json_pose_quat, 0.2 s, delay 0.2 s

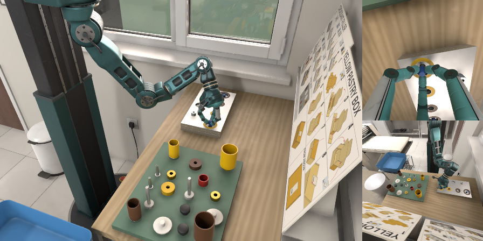R 482 195 66, 0 0 -100, -82 57 0, 16, tips 0 -17 152, 13 7 152, -14 8 152. Base. Camera 793 -720 810, -35 71 -61, 90 44 -1
{"arm": {"position": [0.482, 0.195, 0.066], "rotation": [0.002, -0.462, 0.887, 0.000], "gripper": 0.016, "thumb": [0.000, -0.017, 0.152], "index": [0.013, 0.007, 0.152], "middle": [-0.014, 0.008, 0.152]}, "base": [0.000, 0.000, 0.000]}

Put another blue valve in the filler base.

{"arm": {"position": [0.482, 0.195, 0.072], "gripper": 0.018, "index": [0.015, 0.008, 0.152], "middle": [-0.014, 0.009, 0.152]}}
